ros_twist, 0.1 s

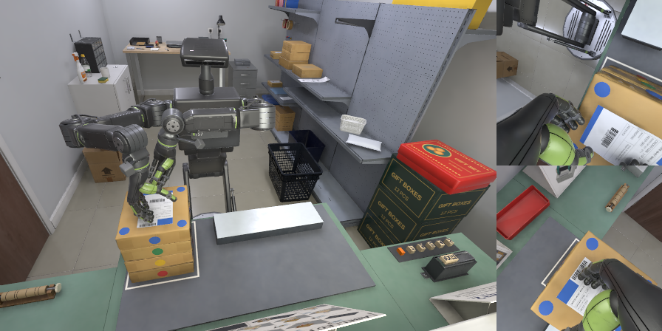R 523 -194 1078, 9 65 -76, 8 -76 -64, 80, tips 15 -1 125, 21 95 125, 4 94 125, -12 94 122, -27 96 107. L 397 -212 1073, 54 -51 -67, 72 -12 68, 35, tips 15 -22 125, 21 -72 126, 4 -72 125, -13 -72 121, -28 -75 110. Base. Camera 1087 -100 1612, -79 23 -57, 24 97 6

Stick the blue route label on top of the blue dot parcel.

right_twist: {linear: {x: 0.000, y: -0.001, z: 0.044}, angular: {x: 0.00, y: 0.00, z: 0.00}}
right_gripper: {position: 0.084}
right_thumb: {thumb_x: 0.000, thumb_y: 0.000, thumb_z: 0.000}
right_index: {index_x: 0.000, index_y: 0.000, index_z: 0.000}
right_middle: {middle_x: 0.009, middle_y: 0.011, middle_z: 0.000}
right_ring: {ring_x: 0.000, ring_y: 0.000, ring_z: 0.000}
right_little: {little_x: 0.000, little_y: 0.000, little_z: 0.000}
left_twist: {linear: {x: -0.053, y: 0.031, z: 0.035}, angular: {x: 0.16, y: -0.04, z: -0.22}}
left_gripper: {position: 0.078}
left_thumb: {thumb_x: 0.000, thumb_y: 0.040, thumb_z: 0.000}
left_index: {index_x: 0.000, index_y: -0.046, index_z: 0.000}
left_middle: {middle_x: 0.000, middle_y: -0.046, middle_z: 0.001}
left_ring: {ring_x: 0.000, ring_y: -0.041, ring_z: 0.001}
left_little: {little_x: 0.000, little_y: -0.027, little_z: -0.010}
cmd_vel: {linear: {x: 0.000, y: 0.000}, angular: {z: 0.00}}
